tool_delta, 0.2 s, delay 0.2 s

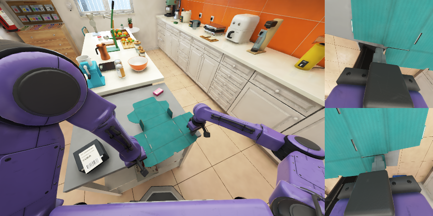R 190 623 335, -3 100 -1, 88 3 48, 0. L -122 624 162, 3 100 2, 88 -3 48, 0. Base. Head -2 49. Camera 1498, 0 75 66, 100 0 0

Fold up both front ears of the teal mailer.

R499501508500499500500 L500501503500500500501 B500500500
